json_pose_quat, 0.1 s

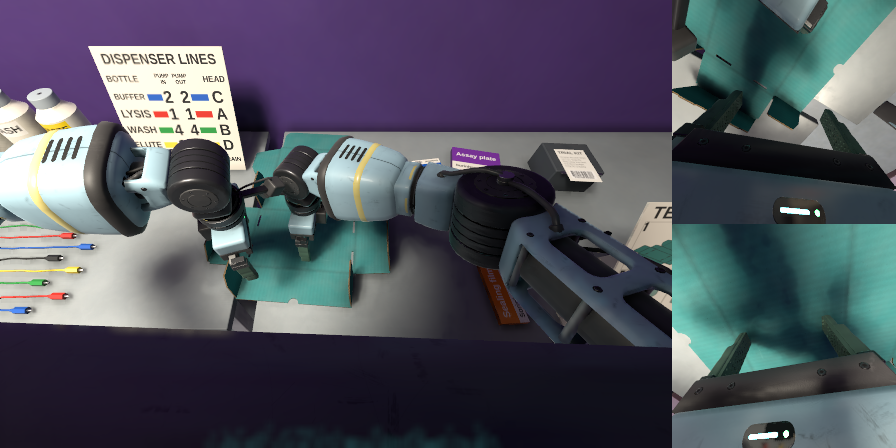R 497 78 24, 0 0 -100, 100 -5 0, 100. L 411 181 122, 10 0 -100, -94 -32 -9, 110. Base. Head 2 56. Camera 148 3 590, 56 2 -83, 4 -100 0
{"right": {"position": [0.497, 0.078, 0.024], "rotation": [0.000, 0.723, 0.691, -0.003], "gripper": 0.100}, "left": {"position": [0.411, 0.181, 0.122], "rotation": [0.029, -0.811, 0.583, -0.038], "gripper": 0.110}, "base": [0.000, 0.000, 0.000], "head": [0.036, 0.972]}

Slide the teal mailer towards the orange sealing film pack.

{"right": {"position": [0.497, 0.078, 0.011], "rotation": [0.001, 0.724, 0.690, -0.002]}, "left": {"position": [0.403, 0.177, 0.122], "rotation": [0.034, -0.779, 0.625, -0.042]}}
